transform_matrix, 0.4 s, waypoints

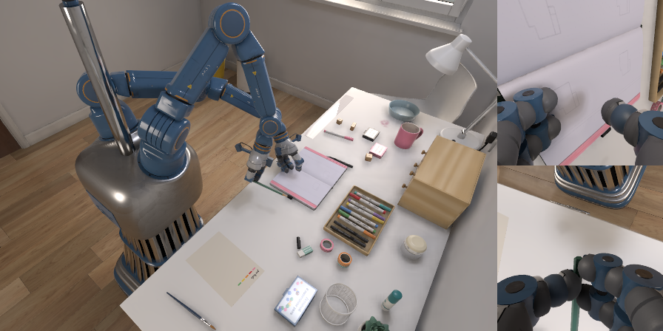R 222 -350 116, -31 7 -95, 92 26 -29, 0, tips 0 -11 108, 15 8 111, -15 7 111. L 418 -404 48, -11 -60 -79, -15 -78 61, 37, tips 0 30 116, 15 -29 118, -15 -29 118. Camera -336 -767 886, 55 43 -72, 62 -78 1
right matrix: -0.228 0.921 -0.314 0.222 0.963 0.261 0.065 -0.350 0.142 -0.288 -0.947 0.116; gripper: 0.000; thumb: 0.000 -0.011 0.108; index: 0.015 0.008 0.111; middle: -0.015 0.007 0.111
left matrix: 0.983 -0.145 -0.109 0.418 -0.182 -0.777 -0.603 -0.404 0.003 0.612 -0.790 0.048; gripper: 0.037; thumb: 0.000 0.030 0.116; index: 0.015 -0.029 0.118; middle: -0.015 -0.029 0.118

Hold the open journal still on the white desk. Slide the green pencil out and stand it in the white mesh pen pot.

right matrix: -0.360 0.759 -0.543 0.167 0.890 0.453 0.043 -0.393 0.278 -0.468 -0.839 0.166; thumb: 0.000 -0.005 0.103; index: 0.015 0.003 0.108; middle: -0.015 0.003 0.108
left matrix: 0.983 -0.144 -0.110 0.416 -0.181 -0.773 -0.608 -0.404 0.003 0.618 -0.786 0.046; gripper: 0.038; thumb: 0.000 0.031 0.115; middle: -0.017 -0.030 0.118
